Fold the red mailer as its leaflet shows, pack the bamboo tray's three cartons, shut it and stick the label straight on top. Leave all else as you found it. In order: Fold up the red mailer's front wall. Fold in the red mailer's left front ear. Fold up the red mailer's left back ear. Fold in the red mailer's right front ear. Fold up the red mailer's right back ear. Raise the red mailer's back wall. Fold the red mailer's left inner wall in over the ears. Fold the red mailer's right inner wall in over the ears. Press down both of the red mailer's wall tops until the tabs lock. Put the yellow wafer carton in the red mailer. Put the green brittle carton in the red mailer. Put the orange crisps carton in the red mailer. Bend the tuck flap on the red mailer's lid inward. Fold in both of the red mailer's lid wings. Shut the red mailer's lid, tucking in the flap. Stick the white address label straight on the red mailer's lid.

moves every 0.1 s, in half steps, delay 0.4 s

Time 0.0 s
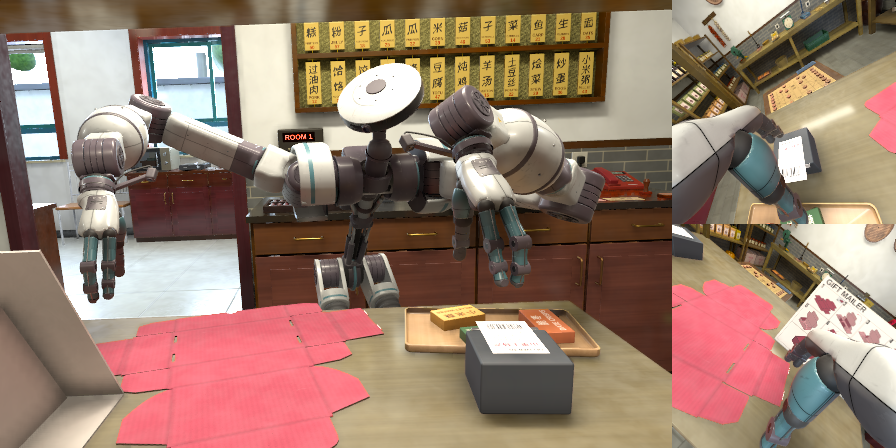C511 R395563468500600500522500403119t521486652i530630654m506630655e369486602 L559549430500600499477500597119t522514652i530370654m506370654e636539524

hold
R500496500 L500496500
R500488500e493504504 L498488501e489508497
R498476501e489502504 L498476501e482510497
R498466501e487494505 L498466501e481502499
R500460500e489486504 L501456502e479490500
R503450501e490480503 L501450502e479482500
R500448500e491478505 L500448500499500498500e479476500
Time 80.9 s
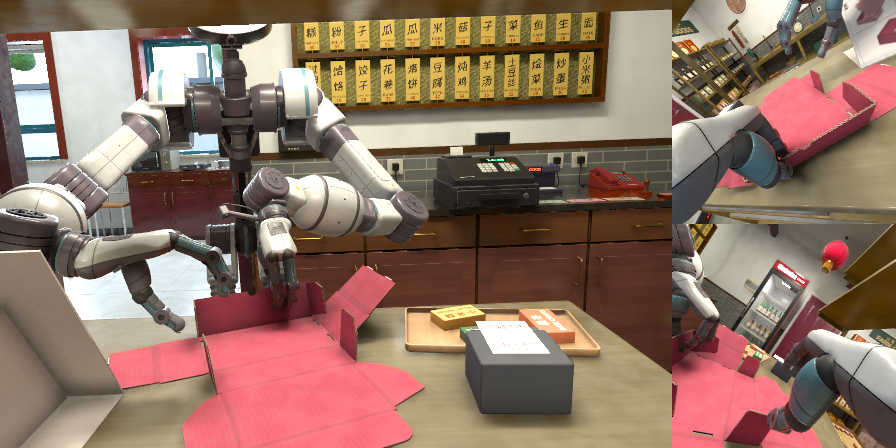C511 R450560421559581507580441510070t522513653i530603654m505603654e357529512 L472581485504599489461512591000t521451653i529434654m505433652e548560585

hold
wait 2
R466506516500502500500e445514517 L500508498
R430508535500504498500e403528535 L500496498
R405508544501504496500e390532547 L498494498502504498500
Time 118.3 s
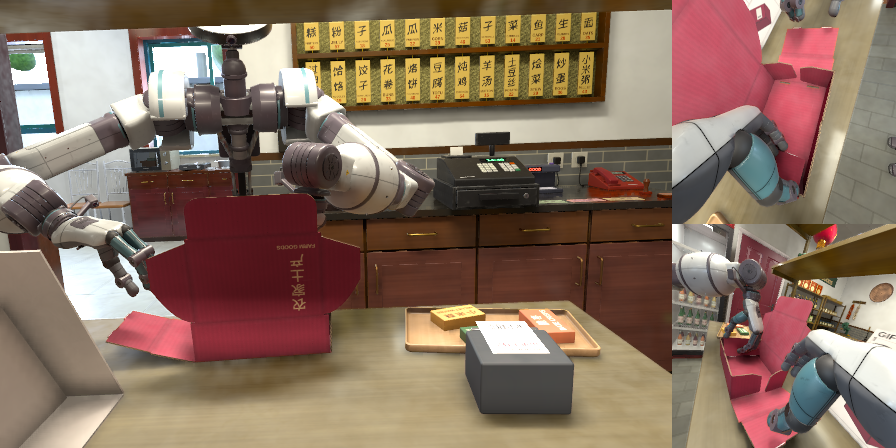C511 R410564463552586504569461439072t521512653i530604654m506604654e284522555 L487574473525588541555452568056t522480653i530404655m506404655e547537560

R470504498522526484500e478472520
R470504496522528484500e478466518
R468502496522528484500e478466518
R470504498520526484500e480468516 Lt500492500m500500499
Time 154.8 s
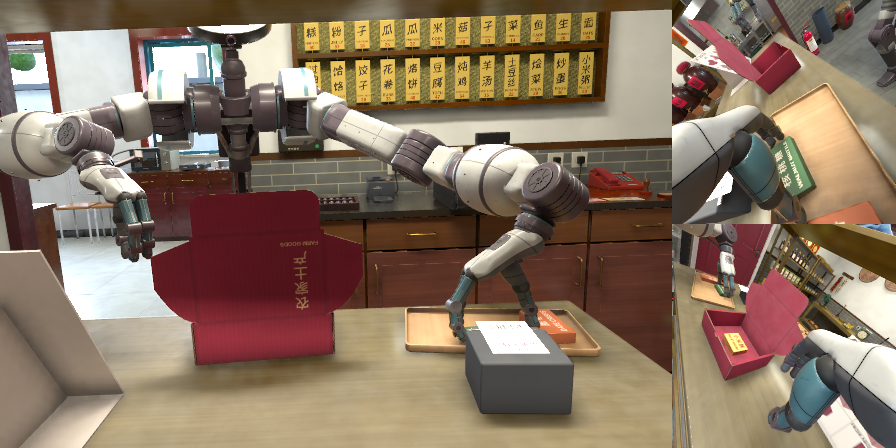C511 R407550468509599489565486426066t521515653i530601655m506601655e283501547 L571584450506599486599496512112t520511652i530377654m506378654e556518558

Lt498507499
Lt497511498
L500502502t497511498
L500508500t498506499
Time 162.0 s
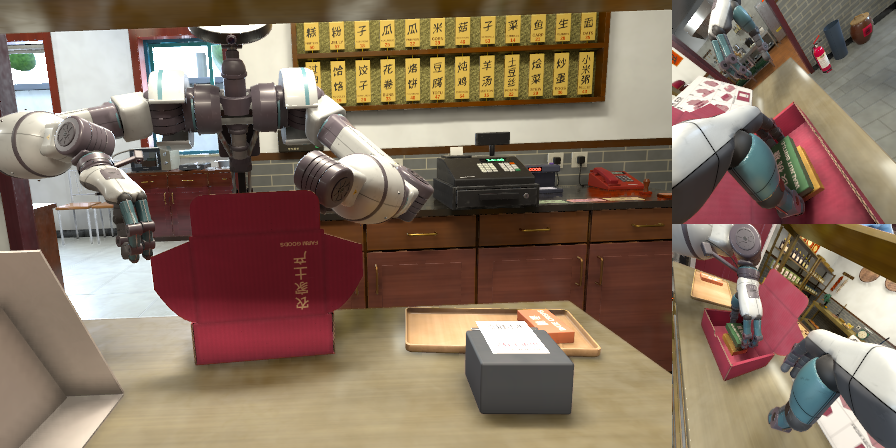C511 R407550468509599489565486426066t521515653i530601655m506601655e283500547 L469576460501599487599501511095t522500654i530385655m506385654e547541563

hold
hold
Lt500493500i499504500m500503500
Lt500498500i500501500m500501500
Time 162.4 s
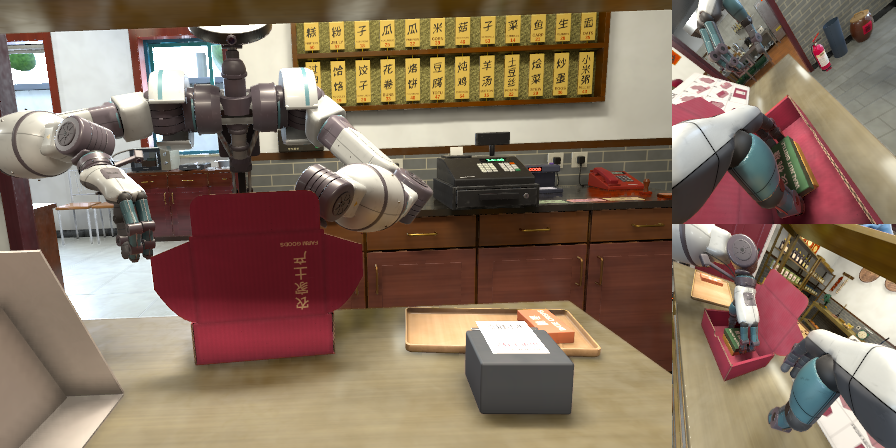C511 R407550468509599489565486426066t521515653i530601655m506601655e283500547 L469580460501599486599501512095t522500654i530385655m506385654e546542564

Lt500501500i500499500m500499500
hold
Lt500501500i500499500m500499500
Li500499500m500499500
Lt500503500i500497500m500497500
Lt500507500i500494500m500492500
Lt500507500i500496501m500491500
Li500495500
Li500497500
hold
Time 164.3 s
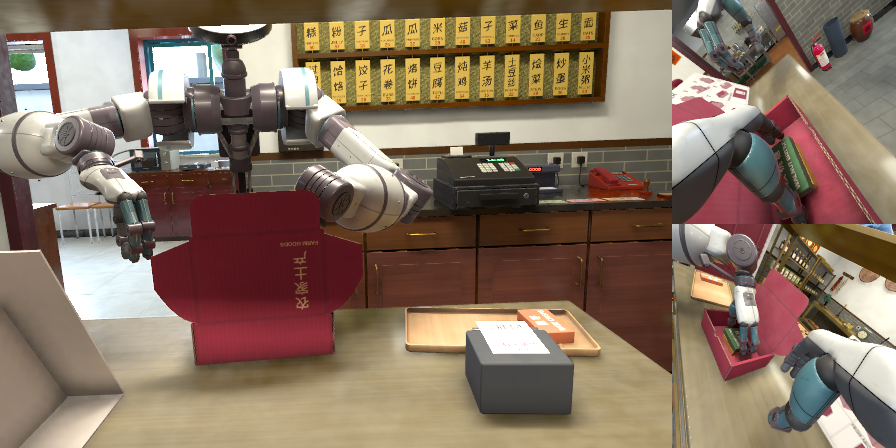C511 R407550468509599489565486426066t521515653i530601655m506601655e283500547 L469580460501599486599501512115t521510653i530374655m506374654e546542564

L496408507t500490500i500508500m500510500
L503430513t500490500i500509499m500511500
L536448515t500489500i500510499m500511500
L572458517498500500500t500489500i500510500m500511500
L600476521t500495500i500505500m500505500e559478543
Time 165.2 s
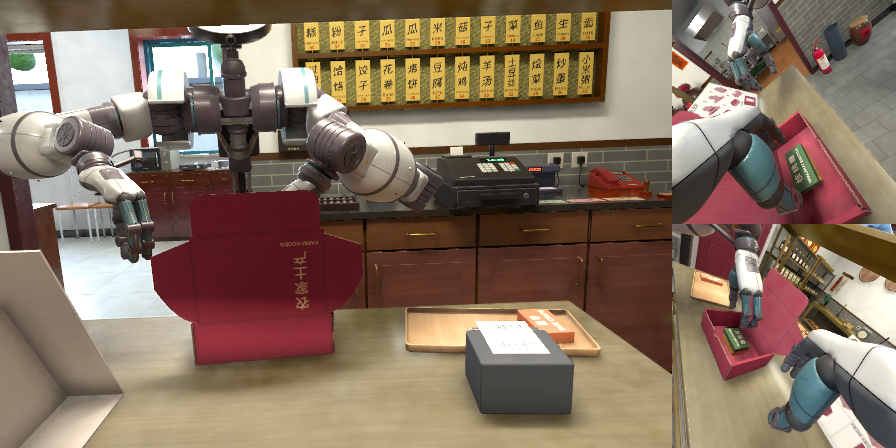C511 R407550468510599489565486426066t521515653i530601655m506601655e283500547 L478559465501599485599500512080t522491653i530391655m506392654e553535565

L599494514t500499500i500502500m500501500
L597498514498498500500
L600498512
L602500513e534480535
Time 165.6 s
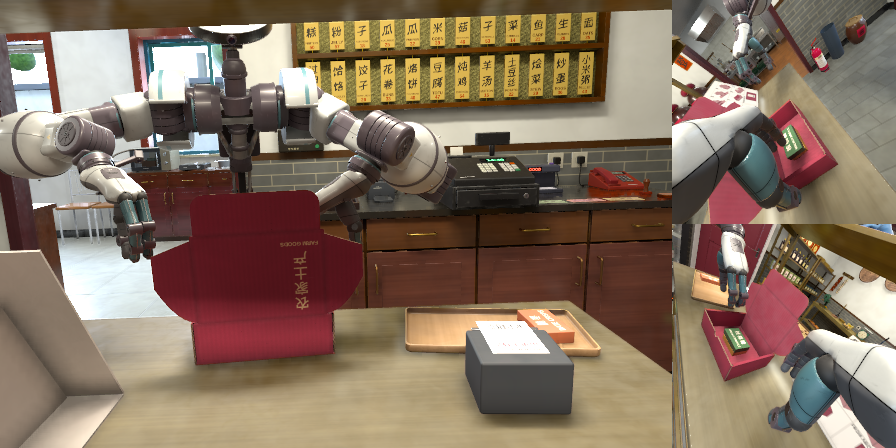C511 R407550468509599489565486426066t521515653i530601655m506601655e283500547 L501557468501599483599501512073t522488653i530394655m506394654e565531575

L602498509498500498500e530476531
L605500503
L607500497498500500500
L608504492498500500500
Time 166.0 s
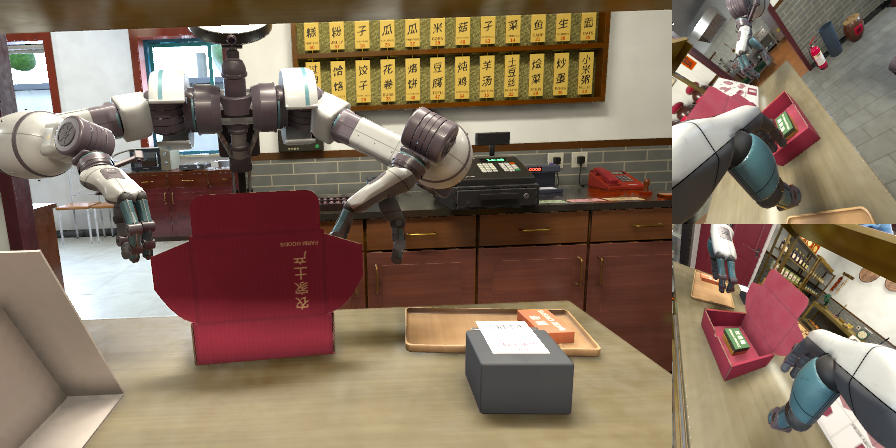C511 R407550468509599489565486426066t521515653i530601655m506601655e283500547 L519556471501598482599501512072t522488653i530395655m506395654e572529584

L611504488496498499500
L610504484
L608506481498500498500e502474482
L604506481498500498500e497472473
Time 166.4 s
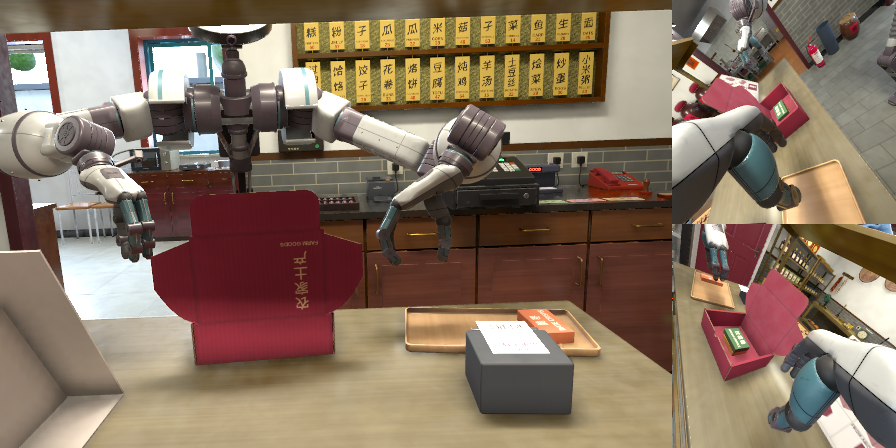C511 R407550468509599489565486426066t521515653i530601655m506601655e283500547 L544556472501598481599501512072t522488653i530396655m506395654e577525589

L602506480496498497500e494474470
L591506482
L584510487
L572524488
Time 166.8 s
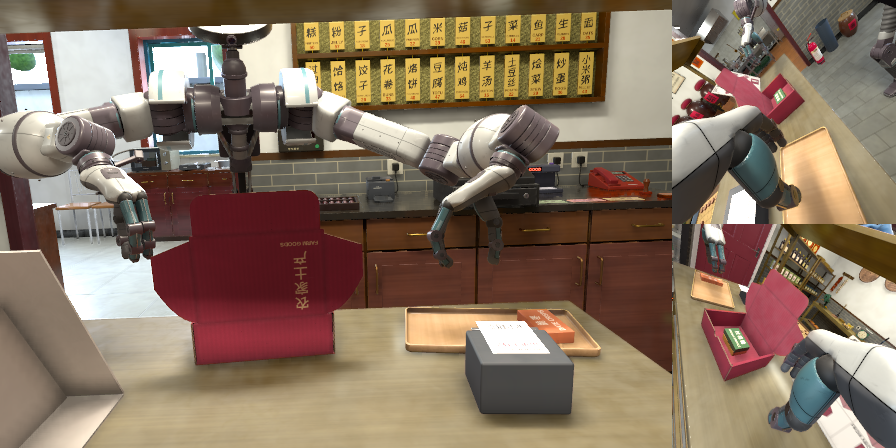C511 R407550468509599489565486426066t521515653i530601655m506601655e283501547 L567557468501598479599501512072t522488653i530396655m506395654e578521587

L565540491499500496500
L555556491
L548562494498498498500
L527544495
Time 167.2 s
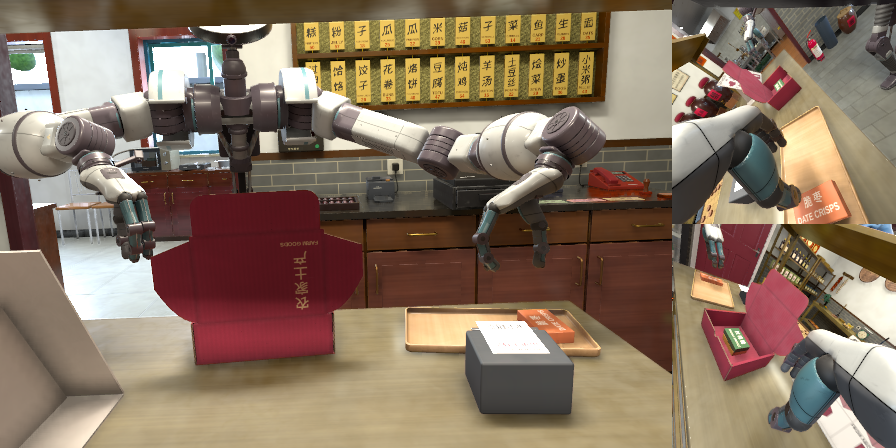C511 R407550468509599489565486426066t521515653i530601655m506601655e283500547 L587559465501597477599502513072t522488653i530396655m506395654e575516580

hold
hold
hold
hold
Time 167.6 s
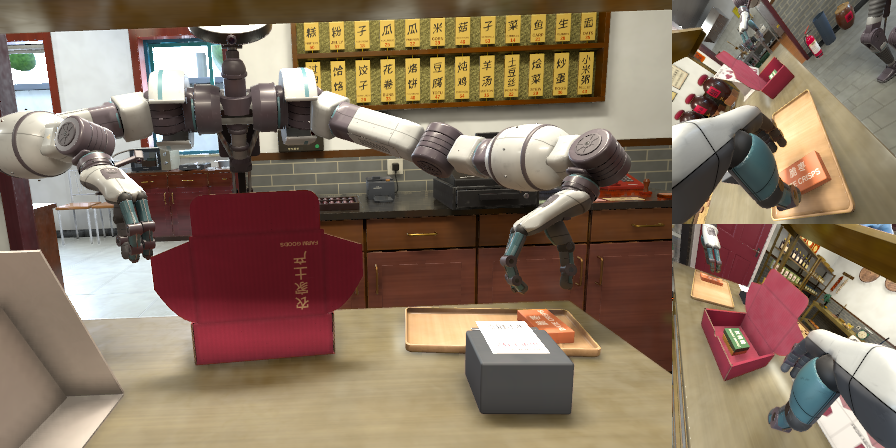C511 R407550468509599489565486426066t521515653i530601655m506601655e283500547 L597569464502597476599502513072t522488653i530396655m506395654e571514572

hold
L496518499
L490532498500498500500
L490540500500496500500
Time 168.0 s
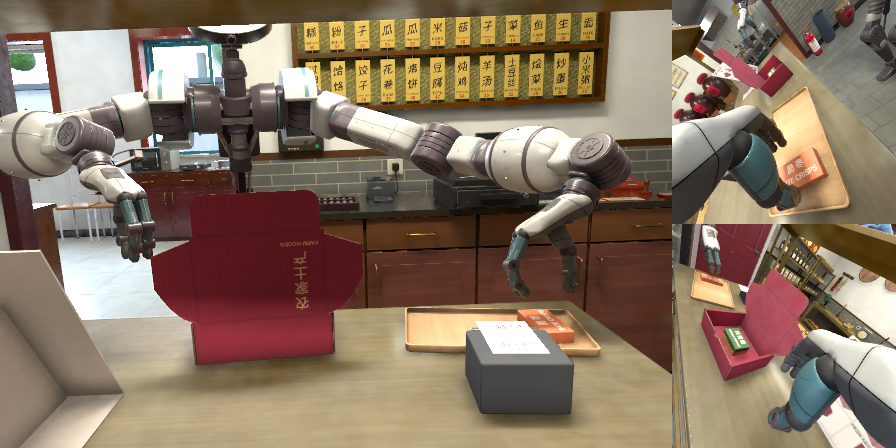C511 R407550468509599489565486426066t521515653i530601655m506601655e283500547 L598571463503597476599501513072t522488653i530396655m506395654e570514571

L494536499
L498536502
L498534500
L500532500
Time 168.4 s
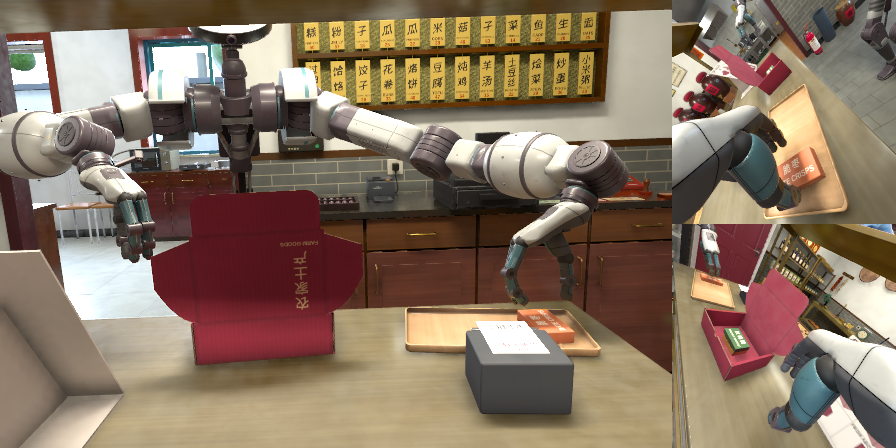C511 R407550468509599489565486426066t521515653i530601655m506601655e283500547 L597575463503597476599501514072t522488653i530396655m506395654e569516571

L500530500
L500520500
hold
hold
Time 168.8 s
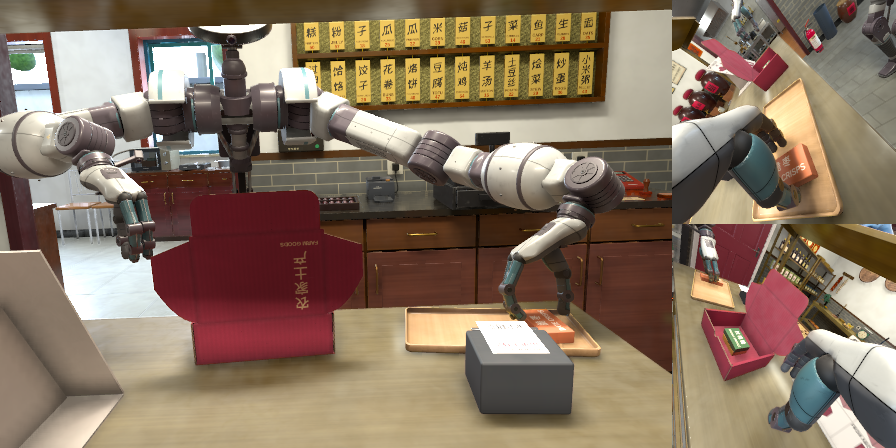C511 R407550468509599489565486426066t521515653i530601655m506601655e283500547 L596583463503597476599501515072t522488653i530396655m506395654e568519571

hold
Lt500499500i500502500m500502500
Lt500496500i500505500m500505500
hold
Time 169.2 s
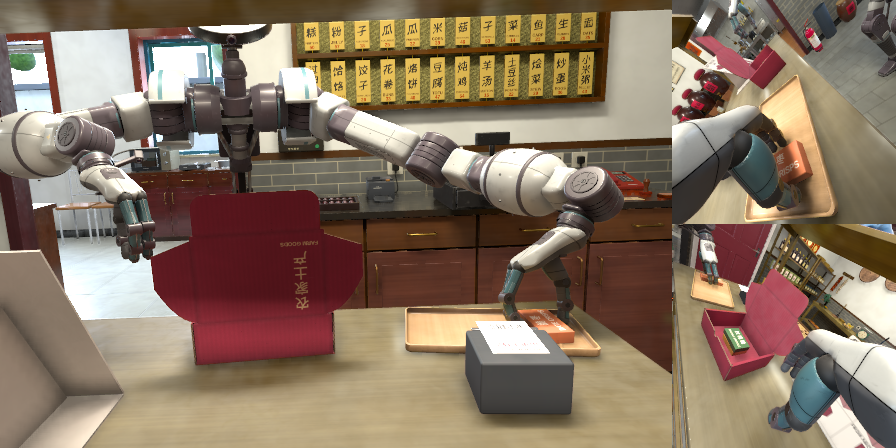C511 R407550468509599489565486426066t521515653i530601655m506601655e283500547 L596586463503597476599501515072t522488653i530396655m506395654e567520570

Lt500496500i500505500m500505500
Lt500496500i500505500m500505500
Lt500496500i500505500m500505500
Lt500496500i500505500m500505500
Lt500501500i500505500m500501500
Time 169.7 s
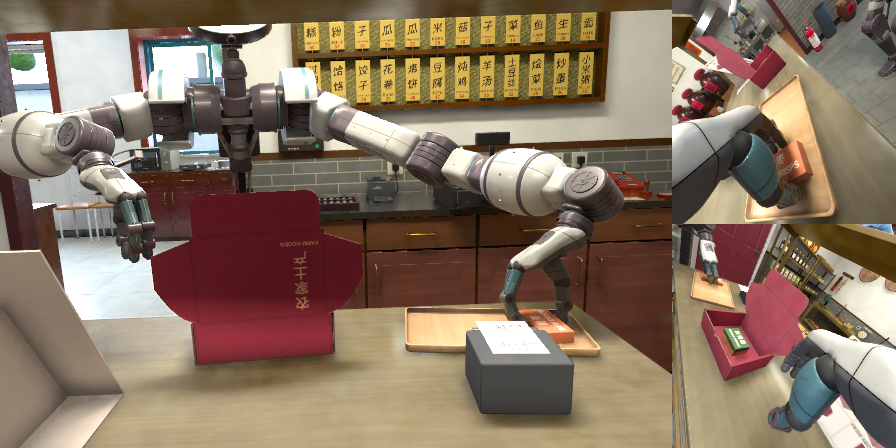C511 R407550468509599489565486426066t521515653i530601655m506601655e283500547 L596586463503597476599501515065t522485653i530400655m506399655e567520570

Li500505500
Lt499500500i500501500m500501500
Lt500494500i500501500m500502500
Lt500490499i500502499m500503499
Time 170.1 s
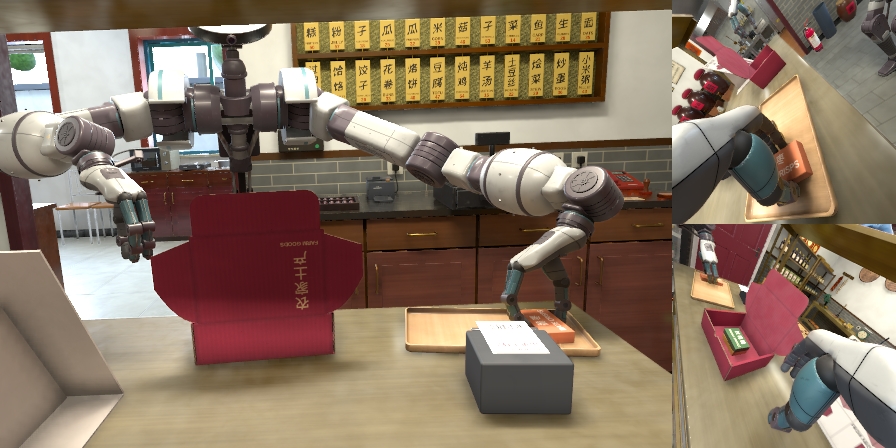C511 R407550468509599489565486426066t521515653i530601655m506601655e283500547 L596586463503597476599501515057t522482653i530406655m506404655e567520570

Lt501489499i500505499m500503499
hold
Lt500491499i500507499m500505499
Lt500491499
hold
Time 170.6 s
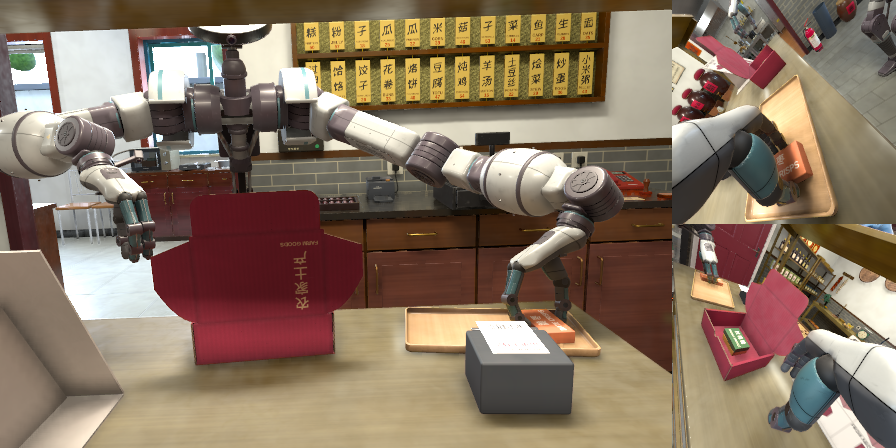C511 R407550468509599489565486426066t521515653i530601655m506601655e283500547 L596586463503597476599501515055t522482654i530407655m506405655e567520570

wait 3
L500486500
L500472500
L500458500e518486514
L496450501e519484516
L485430503
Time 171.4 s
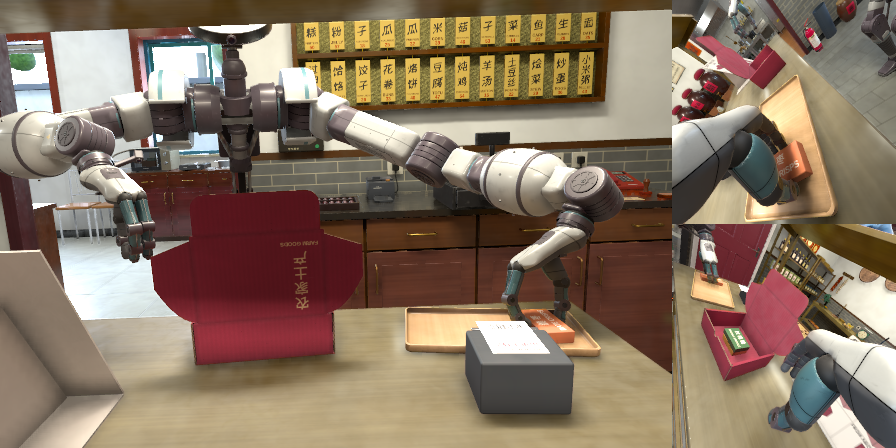C511 R407550468509599489565486426066t521515653i530601655m506601655e283500547 L596586463503597476599501515053t522480653i530408654m506406654e567520570

L469412504
L447412508
L429420508
L412448512e522512543
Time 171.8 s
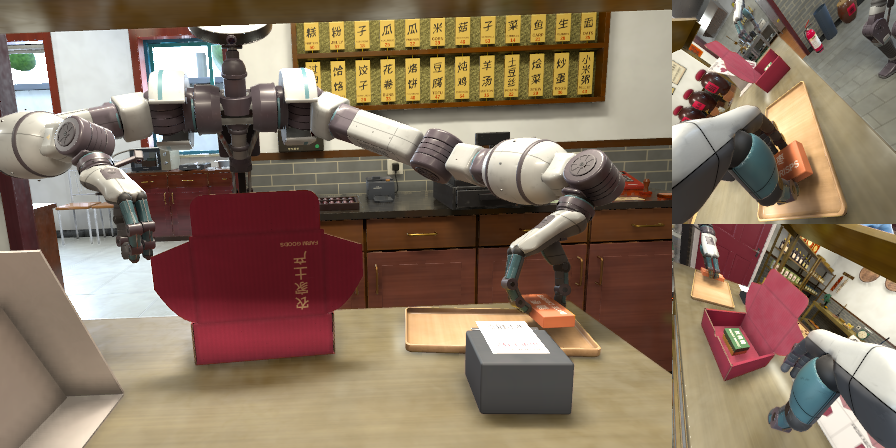C511 R407550468509599489565486426066t521515653i530601655m506601655e283501547 L596577463503597476599500515053t522480653i530408654m506406654e570518572

L401474514500502502500e518518541
L394492519e513524537
L390496518e508526532
L388496518500502502500e503522525
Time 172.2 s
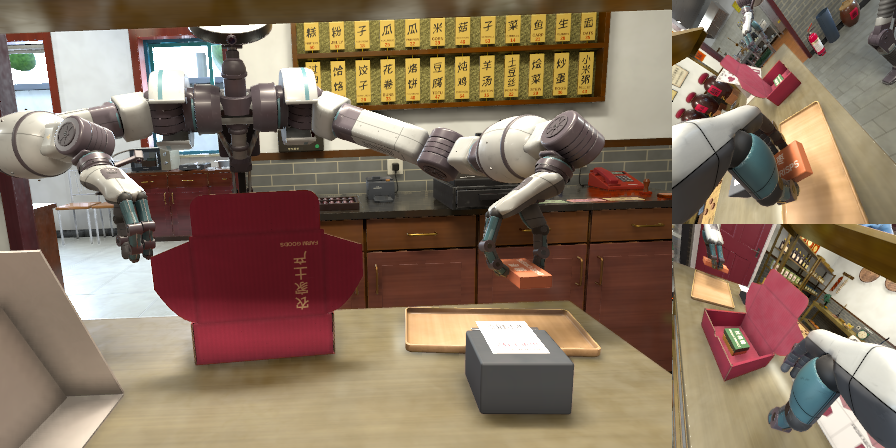C511 R407550468509599489565486426066t521515653i530601655m506601655e283500547 L584559465504597476599500515053t522480653i530408654m506406654e575517581

L386498517
L385498515
L383498511
L386500507500502502500
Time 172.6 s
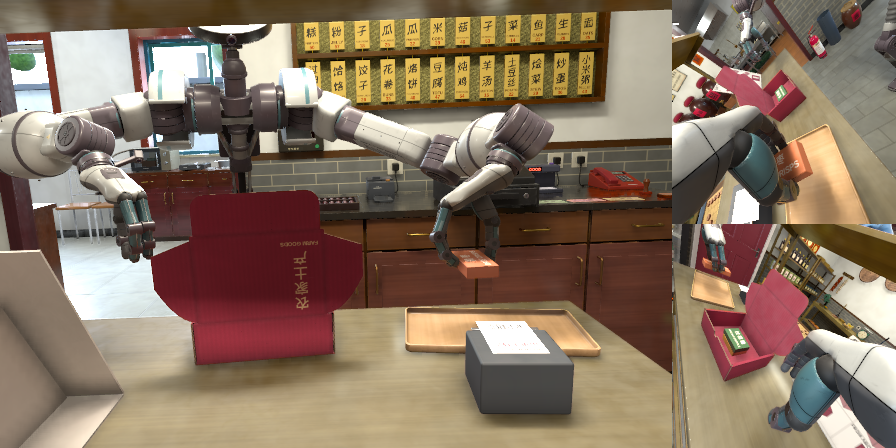C511 R407550468509599489565486426066t521515653i530601655m506601655e283500547 L561557469504597476599500515053t522480653i530408654m506406654e579521589

L389500502e483516482
L389500495e479514473
L387500491500502502500e472516466
L386502491e467520461
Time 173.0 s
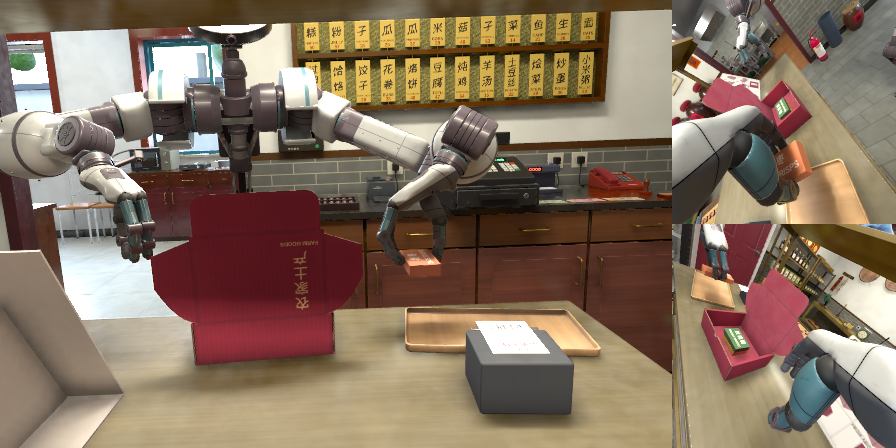C511 R407550468509599489565486426066t521515653i530601655m506601655e283500547 L537556472504597476599499514053t522480653i530408654m506406654e578526591

L390504490e465518460
L392506490
L396506491500502502500
L404510492
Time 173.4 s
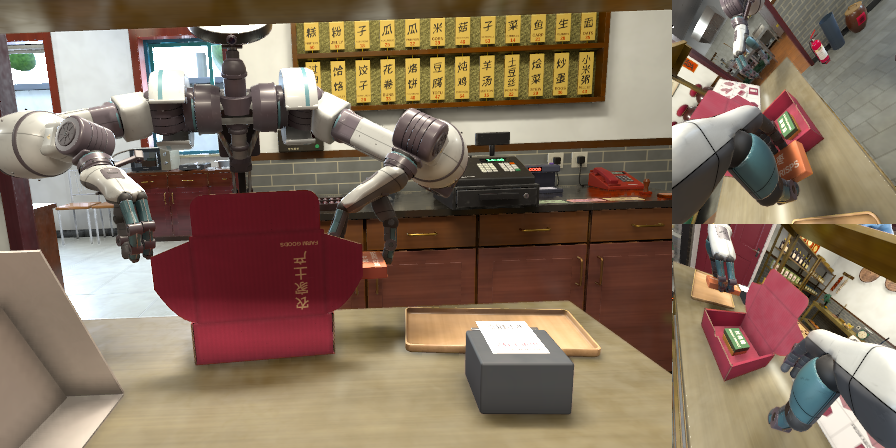C511 R407550468509599489565486426066t521515653i530601655m506601655e283500547 L514556471503597476599500513053t522480653i530408654m506406654e573529586

L412508490500502500500
L420510492
L428514493
L436518493
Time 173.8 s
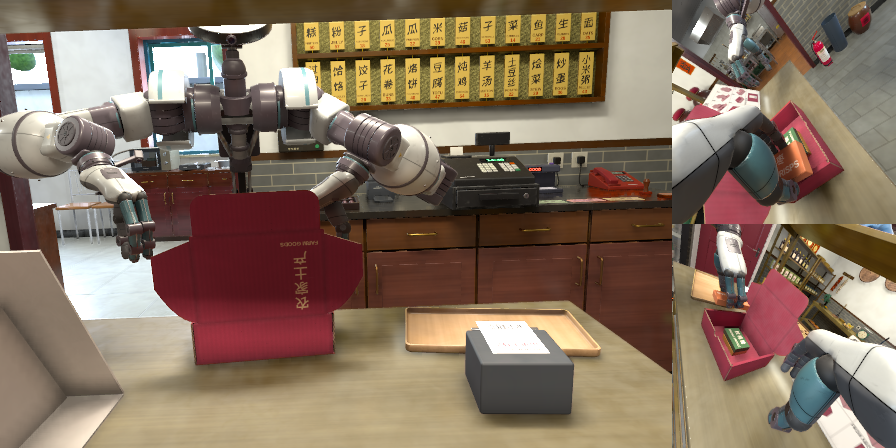C511 R407550468509599489565486426066t521515653i530601655m506601655e283500547 L494557469503597476599500512053t522480653i530408654m506406654e565533577

L444520495
L466514497
hold
L500500500
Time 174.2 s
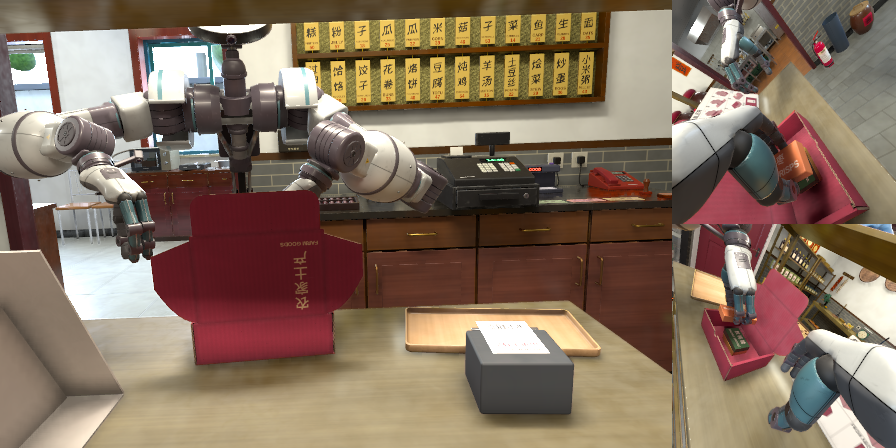C511 R407550468509599489565486426066t521515653i530601655m506601655e283500547 L475560467503597476599500512053t522480653i530408654m506406654e557536570

hold
L500506498
L498534487
L496562479
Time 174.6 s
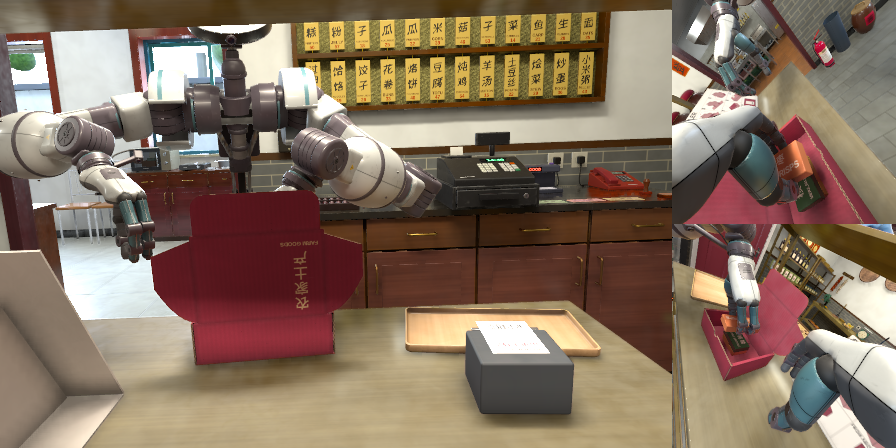C511 R407550468509599489565486426066t521515653i530601655m506601655e283500547 L468563466503597476599500512053t522480653i530408654m506406654e553539568

L497560483e489516502
L499536494
L500514500
L499510504
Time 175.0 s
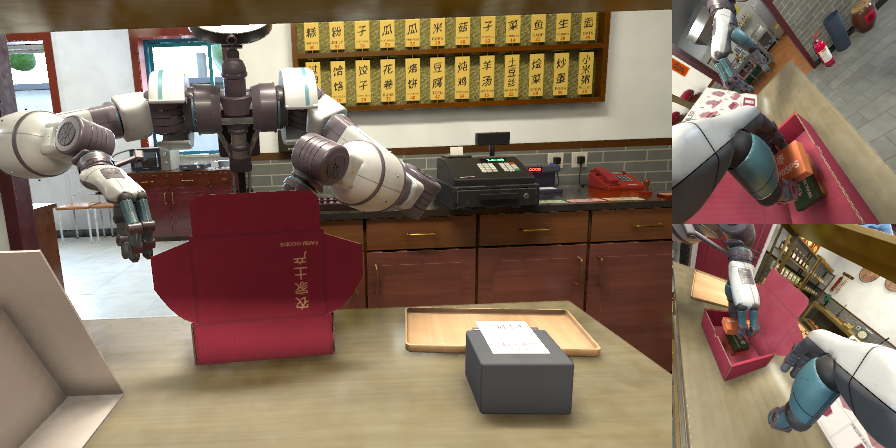C511 R407550468509599489565486426066t521515653i530601655m506601655e283500547 L468567465502597476599500511053t522480653i530408654m506406654e552540568

hold
L500502500
hold
hold
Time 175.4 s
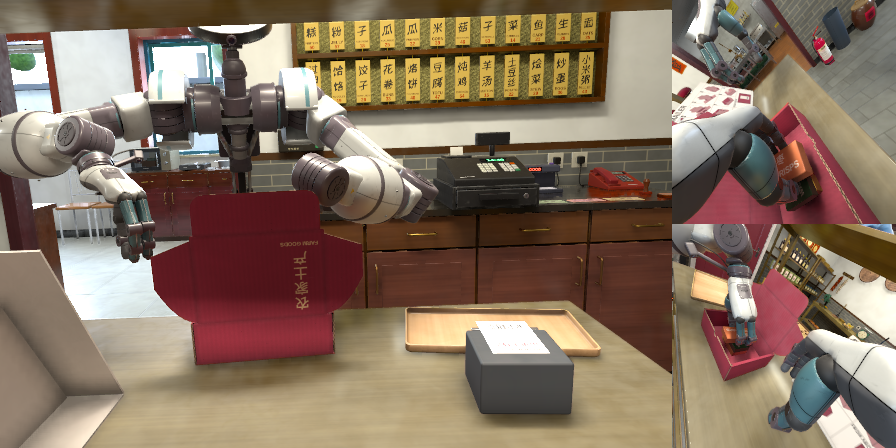C511 R407550468509599489565486426066t521515653i530601655m506601655e283500547 L468575463503597476599500512053t522480653i530408654m506406654e551542568

Lt500493500i500504500m500503500
Lt500498500i500501500m500501500
Lt500501500i500499500m500499500
hold
Li500499500m500499500
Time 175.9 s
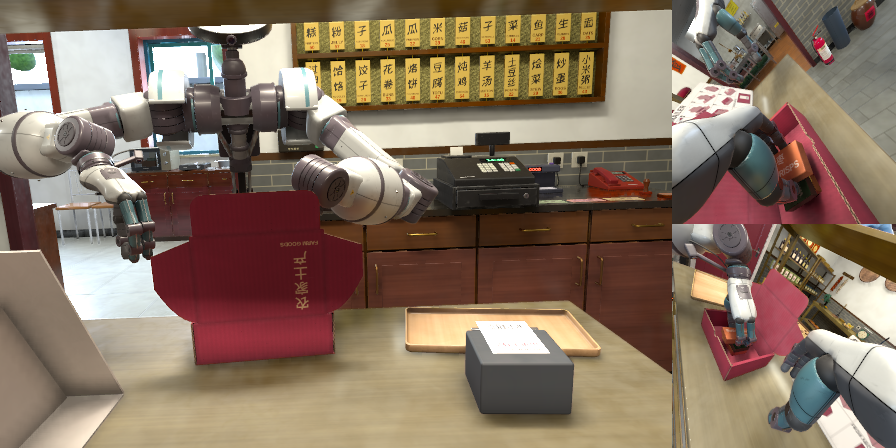C511 R407550468509599489565486426066t521515653i530601655m506601655e283500547 L468575463503597476599500512053t522480653i530408654m506406654e551543568

Lt500501500i500499500m500499500
Lt500503500i500497500m500497500
Lt500507500i500490500m500493500
Lt500508500i500489500m500491500
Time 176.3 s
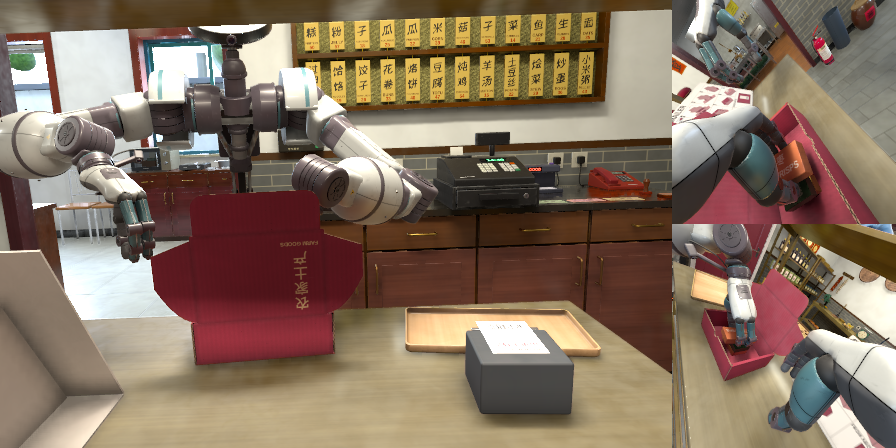C511 R407550468509599489565486426066t521515653i530601655m506601655e283500547 L468575463503597476599500512056t522482653i530407654m506404655e551543568

Lt500505500
Lt500501500m500497500
hold
hold
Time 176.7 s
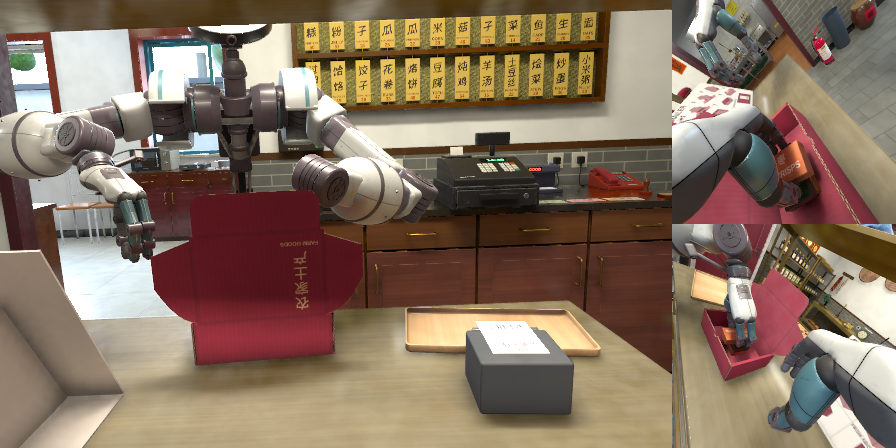C511 R407550468509599489565486426066t521515653i530601655m506601655e283500547 L468575463503597476599500512066t522487653i530401655m506400655e551543568

L500498500
hold
L500498500
L500498500
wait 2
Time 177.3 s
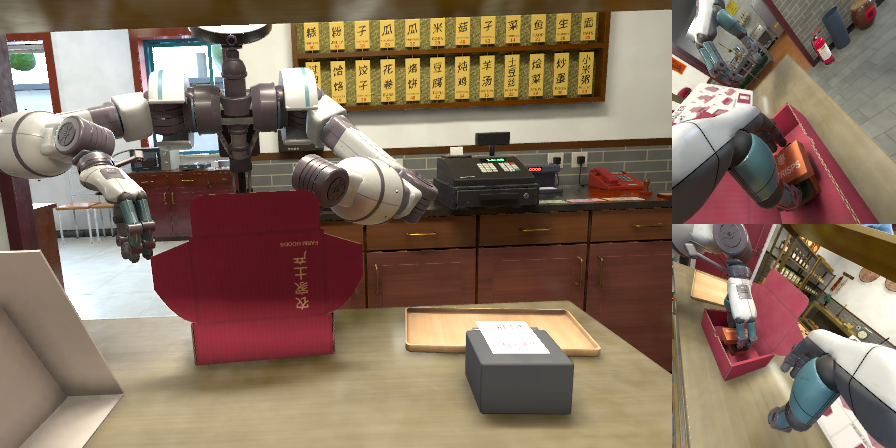C511 R407550468509599489565486426066t521515653i530601655m506601655e283500547 L468575463503597476599500512074t522489653i530395655m506395655e551543568

R526468501496510497500t500502500i500498500m500498500 L498454498t500498500i500502500m500502500
R555436503491522496500t500505500i500495500m500495500 L497414495t500495500i500505500m500505500
R574418499487528495500t500509500i500491500m500491500 L499424496i500505500m500505500
R577428495487528495500t500511500i500489500m500489500 L502478500502498500500t500496500i500505500m500505500
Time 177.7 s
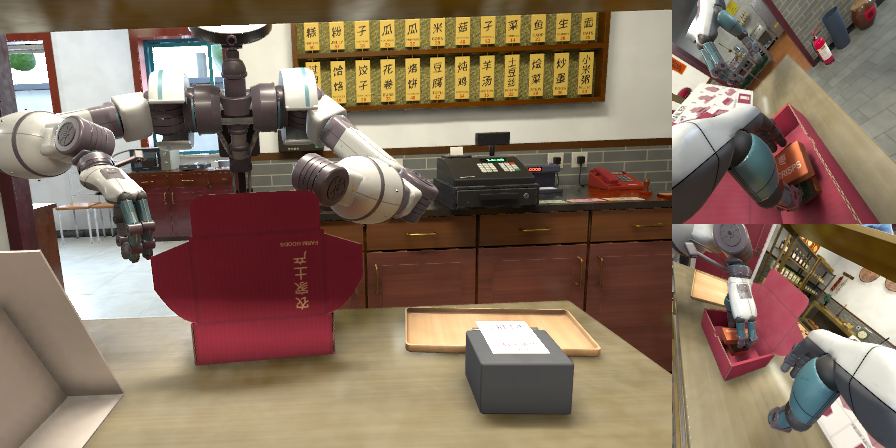C511 R407550468509599489565486426066t521515653i530601655m506601655e283500547 L468575463503597476599500512074t522489653i530395655m506395655e551542568

R578434487489526496500t500511500i500489500m500489500e571508431 L504502499502496502500t500499500i500501500m500501500
R577436481489526496500t500509500i500495500m500495500e580504429 L507500497501494504500t500491499i500506499m500503499
R580442480489524496500t500503500i500495500m500495500e590504429 L506500499501490504500t499498500i500501500m500501500
R582450478489524496500t500503500e596504430 L508500502503488505500t500495500i500504500m500503500
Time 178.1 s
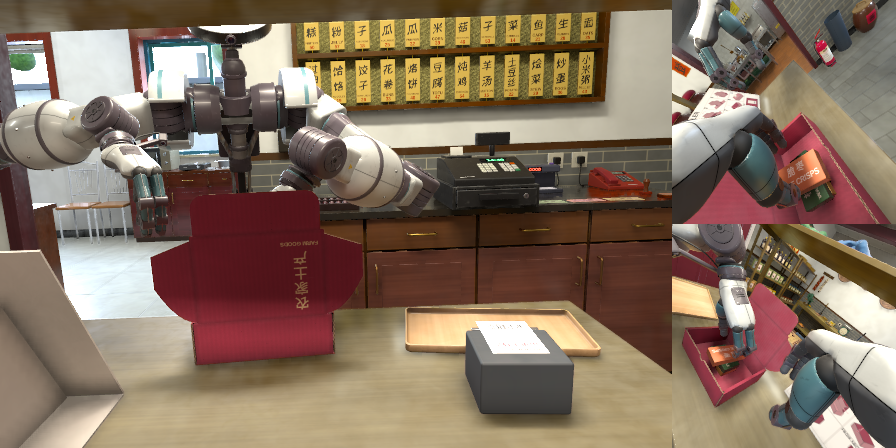C511 R418537468510598481553479418054t521521653i530595655m506595655e289502540 L468562463503597476599500512065t522485653i530399655m506399655e551538565

R583456474489522496500t501504499i500495499m500497499 L510498502503486507500t500503500i500498500m500500501
R586462469489522496500t500501500i500499500m500499500 L514498501504484509500t500502500i500499500
R588468461490520498500t500501500 L516500501504480511500m500499500
R589470453490518498500e610492449 L516500501504476511500
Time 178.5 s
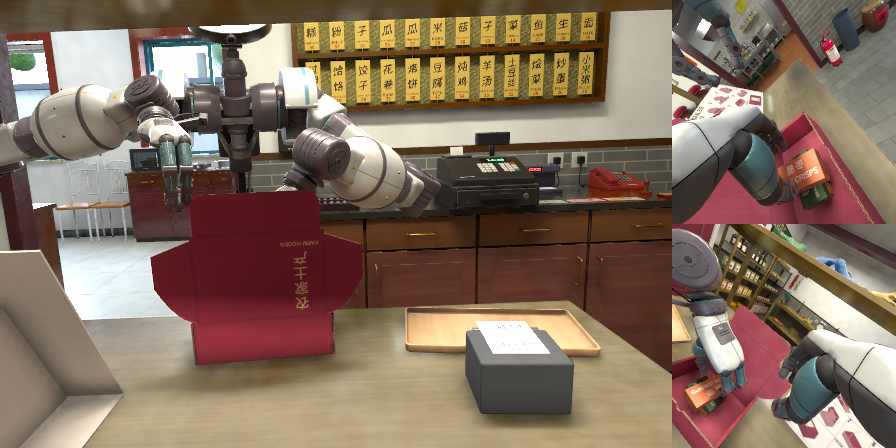C511 R432526464510596473538472412037t521530654i530587655m506587655e305503526 L469562462502597477599502516056t522480653i530404654m506402654e552538566

R591474445490518498500e611488456 L516502501506474511500
R587478444491516496500e608488463 L518498502505474513500
R569488453492512498500 L520500502505472515500
R548494465494508499500 L520500502505468515500
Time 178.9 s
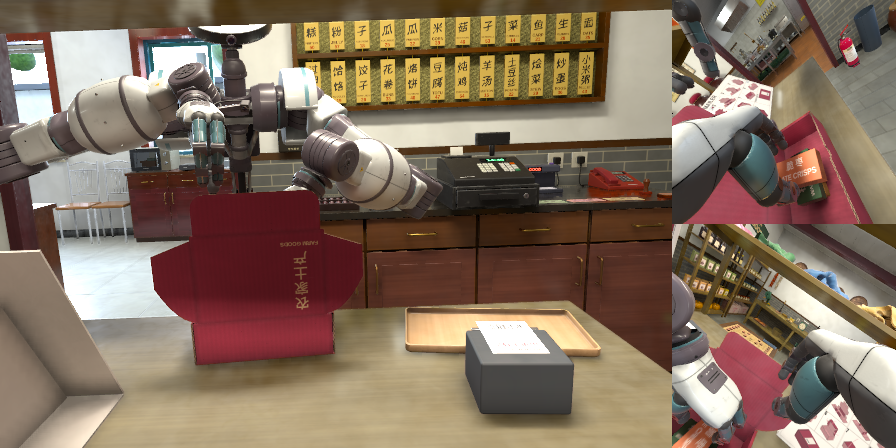C511 R452516456508593465522464409032t521532653i530584655m506584655e327504513 L471562463498598480595508530059t521482653i530402654m506402655e554540569

R524496482 L520498502507468516500
R505498495498502500500 L520500504507468516500
L520500502507466516500
L520500504507466516500
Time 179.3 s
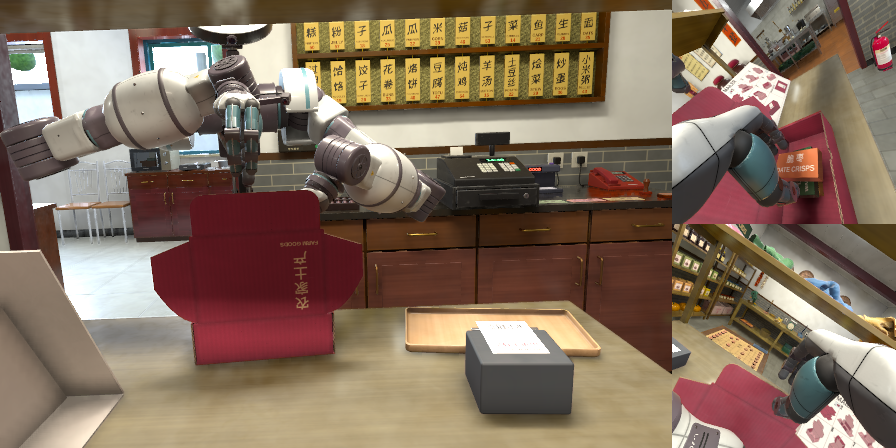C511 R468512445505591459512459410032t521532653i530584655m506584655e348502505 L475562463491598484586516549060t521482653i530402654m506402655e557543575

L522502502507466516500
L522502502507468516500
L520502504507468516500
L520502504507466514500
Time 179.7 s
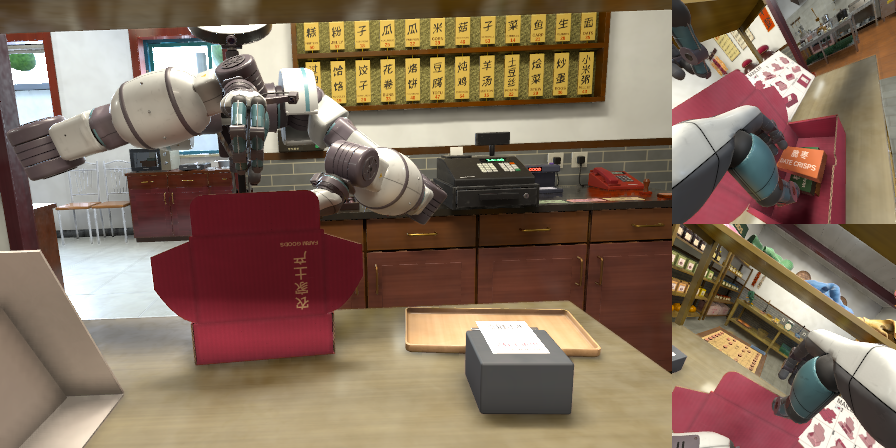C511 R470512444505591458510458410032t521532653i530584655m506584655e353502504 L479562464483598486569522569060t521482653i530402654m506402655e559546582

L520500504507466514500e506512530
L522500502507468516500e505512527
L522500504505468515500
L522504504507466516500
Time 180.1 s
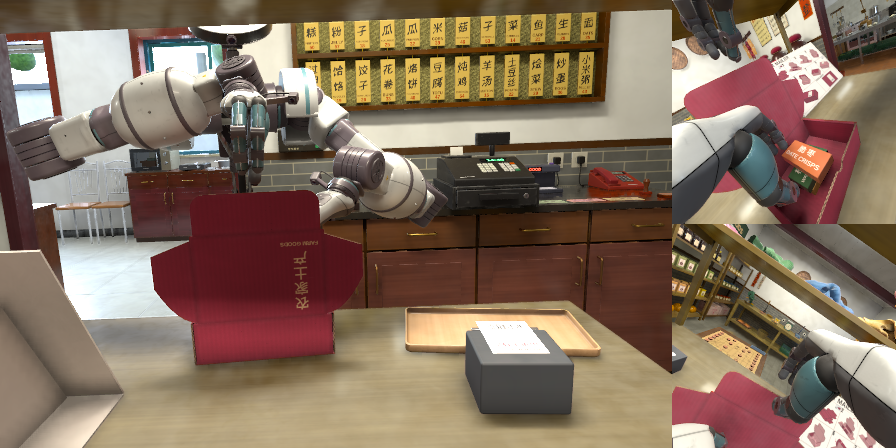C511 R470512444505591458510458410032t521532653i530584655m506584655e353502504 L483562465475596487548524585060t521482653i530402654m506402655e561550588

L522502504507466516500
L520502504507466514500
L522502504507466514500
L522500504507468516500
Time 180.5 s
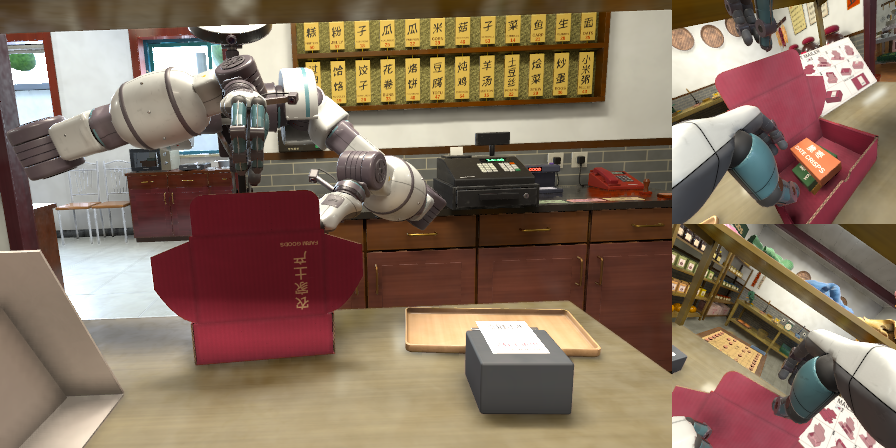C511 R470512444505591458510458410032t521532653i530584655m506584655e352502504 L487562465468593485523523594060t521482653i530402654m506402655e561553594

L522502504507468516500
L522502504507466516500
L521502506507466514500
L523502507507466514500
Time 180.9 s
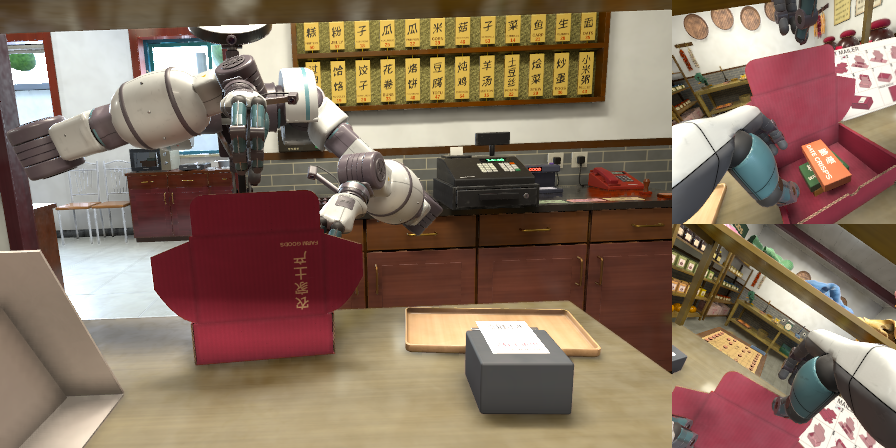C511 R470512444505591458510458410032t521532653i530584655m506584655e352502504 L491562466462591481499520598060t521482653i530402654m506402655e560558599

L523502507507468514500
L524500505507468514500
L525502505507466514500
L525502505507468514500
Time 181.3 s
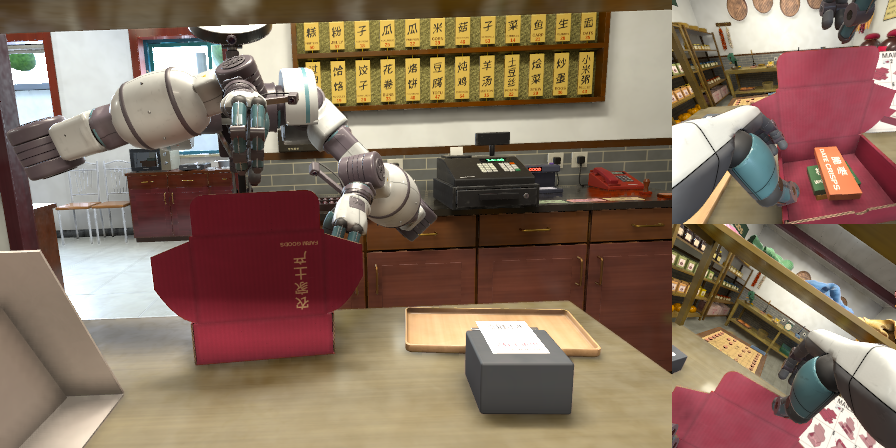C511 R470512444505591458510458410032t521532653i530584655m506584655e352502504 L496562467456586475471512595060t521482653i530402654m506402655e557563603

L513502505504482509500
L504498501502494502500
L500500500
hold
